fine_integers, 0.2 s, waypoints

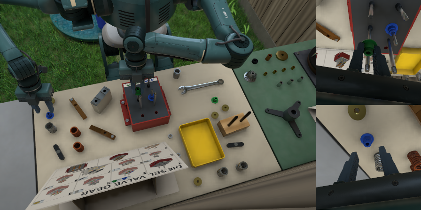R 255 -436 59, 24 -5 -97, 21 98 0, 41. L 319 -78 166, 26 -4 -97, 18 98 0, 19. Base. Camera 711 -156 881, -40 16 -90, 28 96 5
25480,-43585,5904,3036,28738,-423,4051,31872,-7754,16642,2636,28683,-280,1856,0,0,0

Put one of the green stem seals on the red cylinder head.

25477,-43591,5906,3037,28738,-425,4051,31881,-7748,15925,2633,28683,-275,765,1,1,0
